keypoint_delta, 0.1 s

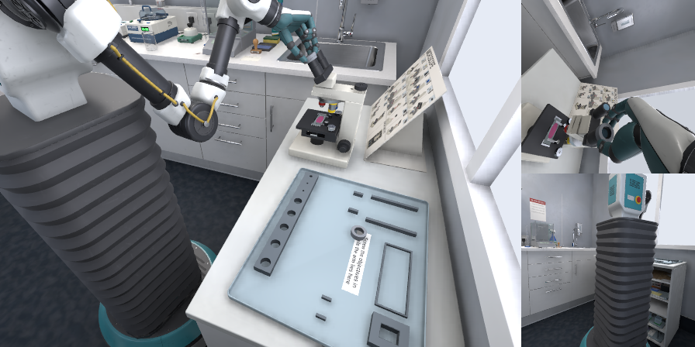R 124 234 779, 55 80 -22, 58 -18 79, 27, tips 16 27 124, 23 68 126, 6 70 124, -10 43 55, -22 42 51. Base. Camera 1382, -2 65 76, 100 3 0

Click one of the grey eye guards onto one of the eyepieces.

R507512496507497511490502487t503528490i498480493m500494498r500500500l500500500 B500500500
